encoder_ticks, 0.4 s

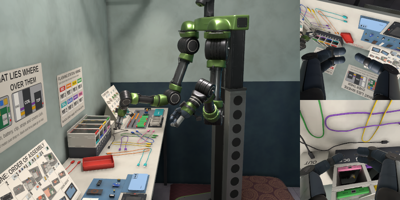R joints -10 15 87 -37 -99 -69, 605 -195 83, 31 5 -95, 20 97 12, 30, tips 0 -24 130, 12 23 131, -12 23 131. L joints 56 3 131 27 -95 -136, 423 452 292, 57 -46 -68, 40 88 -26, 20, tips 0 19 129, 12 -17 130, -12 -17 130. Torso joints 675. Base. Camera 844 1790 735, -23 -95 -23, -97 24 -3
1935,2219,3040,1626,917,1266,30,0,-24,130,12,23,131,-12,23,131,2681,2086,3544,2356,968,504,20,0,19,129,12,-17,130,-12,-17,130,675,0,0,2048

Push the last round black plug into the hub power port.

1844,2325,2873,1700,957,1389,30,0,-24,130,12,23,131,-12,23,131,2681,2086,3544,2356,968,504,20,0,19,129,12,-17,130,-12,-17,130,675,0,0,2048
